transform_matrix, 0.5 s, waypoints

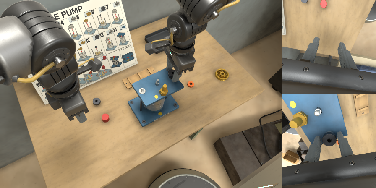R 480 -57 187, 0 0 -100, 99 -14 0, 37. L 480 261 226, 0 0 -100, -100 0 0, 44. Camera 200 243 739, 41 -27 -87, -50 -87 3
right matrix: 0.144 0.990 0.004 0.480 0.990 -0.144 -0.001 -0.057 0.000 0.004 -1.000 0.187; gripper: 0.037
left matrix: 0.004 -1.000 0.002 0.480 -1.000 -0.004 -0.003 0.261 0.003 -0.002 -1.000 0.226; gripper: 0.044

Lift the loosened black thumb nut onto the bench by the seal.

right matrix: 0.804 0.595 0.005 0.480 0.595 -0.804 0.003 -0.057 0.006 0.000 -1.000 0.186
left matrix: 0.005 -1.000 0.002 0.480 -1.000 -0.005 -0.003 0.261 0.003 -0.002 -1.000 0.226
